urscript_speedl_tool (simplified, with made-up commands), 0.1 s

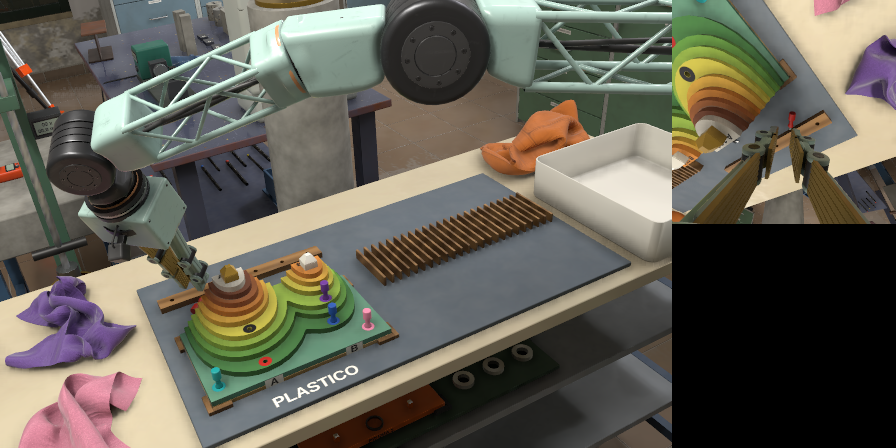R -310 652 939, 16 90 41, -94 1 34, 21. Camera 751, -5 52 85, 100 9 0

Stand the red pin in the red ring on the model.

speedl(in_tool([0.020, 0.024, 0.067, -0.01, 0.02, -0.06]), a=5)
rq_move(225)
